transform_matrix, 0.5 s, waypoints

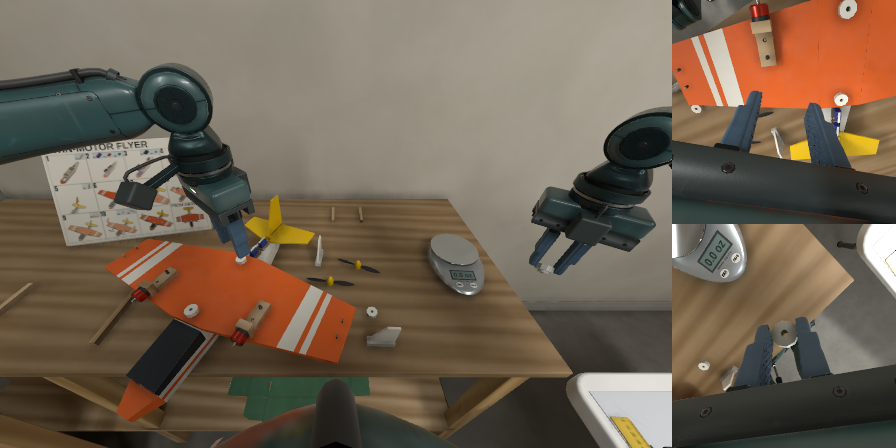R 387 -365 200, 0 0 -100, -59 -80 0, 23. L 394 167 240, 1 0 -100, 66 75 0, 42. Base. Head 0 38. Camera 115 0 495, 79 0 -62, 0 -100 0
right matrix: 0.804 -0.594 -0.005 0.387 -0.594 -0.804 0.001 -0.365 -0.005 0.002 -1.000 0.200; gripper: 0.023
left matrix: -0.754 0.657 0.007 0.394 0.657 0.754 -0.001 0.167 -0.006 0.004 -1.000 0.240; gripper: 0.042
base: 0.000 0.000 0.000
head: 0.000 0.663

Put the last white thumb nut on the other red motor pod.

right matrix: 0.746 -0.665 -0.006 0.388 -0.665 -0.746 -0.002 -0.391 -0.003 0.005 -1.000 0.197; gripper: 0.018
left matrix: -0.771 0.637 0.002 0.401 0.637 0.771 -0.001 -0.004 -0.002 0.001 -1.000 0.239
